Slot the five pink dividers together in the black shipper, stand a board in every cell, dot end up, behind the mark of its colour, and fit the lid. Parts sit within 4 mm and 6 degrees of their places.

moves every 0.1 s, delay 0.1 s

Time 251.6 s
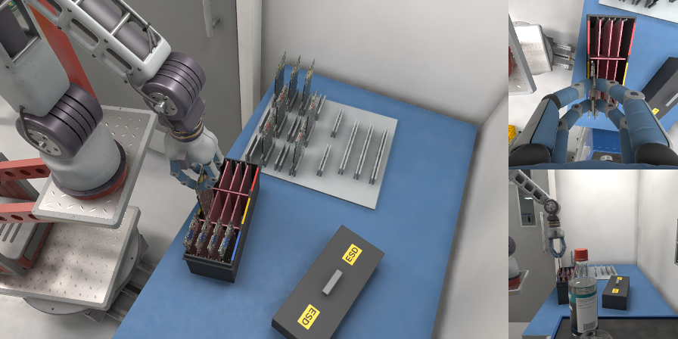C557 R472674361503600499598497482000t518492646i518508646m482508646r482492646e400552387

R500538500
R500529500
R500519500
R500511500
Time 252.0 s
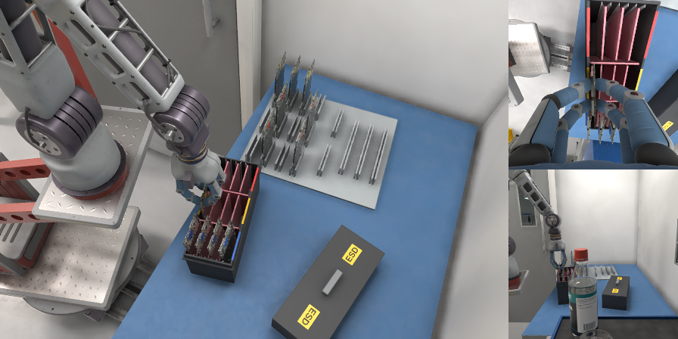C557 R472690361503600499598497482000t518492646i518508646m482508646r482492646e414553382

R500504500
hold
hold
R500500500
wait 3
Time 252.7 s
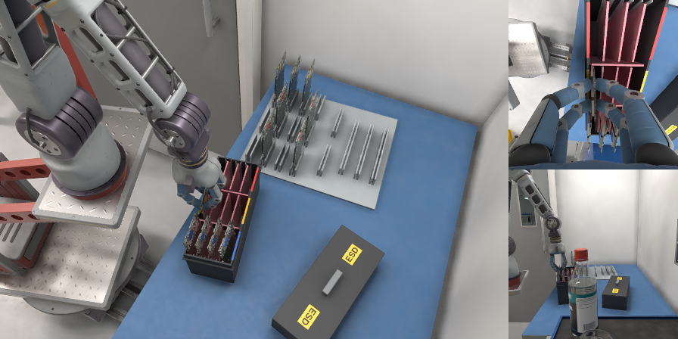C557 R472692361503600499598496482000t518492646i518508646m482508646r482492646e417553381

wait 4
Rt500511495i500482491m500481491r500518491
Rt500505498i500491496m500491496r500509496
R500500499t500499500i500499500m500499500r500501500
Ri500501500m500501500r500499500
hold
Rt500500499i500501500m500501500r500499500
R499500500t500499500i500501500m500501500
R499493500t500498500i500502500m500502500r500498500
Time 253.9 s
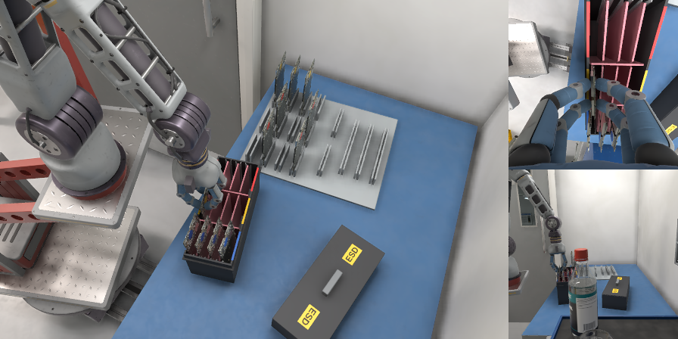C557 R472692361503600499598496482004t518490646i518510647m482510647r482490647e417553381

R500485500t500498500m500502499
R501474502t500499500
R502469505m500501500
R507471515t500499500r500499500
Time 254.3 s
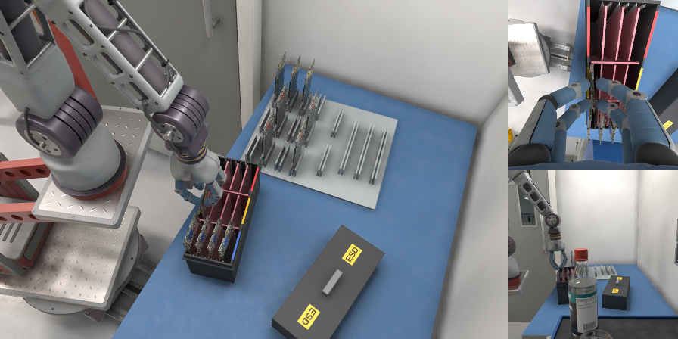C557 R472687361504600499598496482008t518488646i518512647m482512646r482488647e411552383

R515478526500501500500i500501500
R522488539
R526495546500502501500
R528500550501503501500
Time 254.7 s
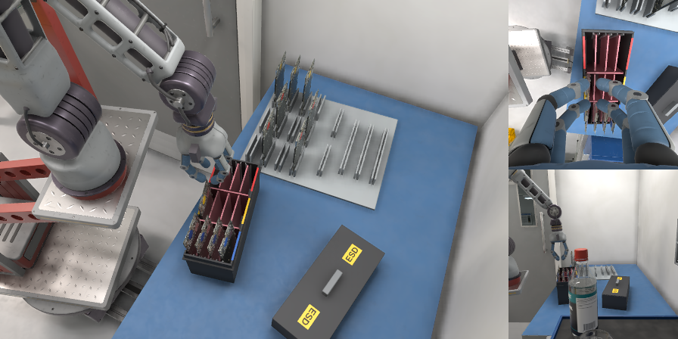C557 R477677371504600498598496481009t518487646i518513647m482513647r482487647e405552386

R529500551501503500500
R529500552501503500500
R529501552501503500500
R529501551501504501500
